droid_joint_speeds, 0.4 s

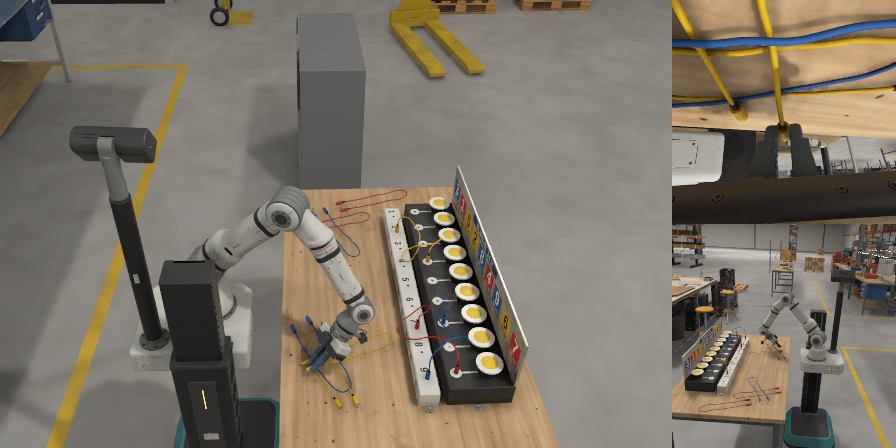R joints 110 38 113 -33 66 -21, -174 -322 41, -30 62 -72, -90 -43 1, 12. Torso joints 550. Base. Camera -1344 -327 1480, 79 -4 -62, -4 -100 1

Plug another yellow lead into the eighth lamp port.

[0.22, -0.72, 0.04, 0.58, 0.01, -0.33, 1.00, 0.000, 0.000, 0.000, 0.000]
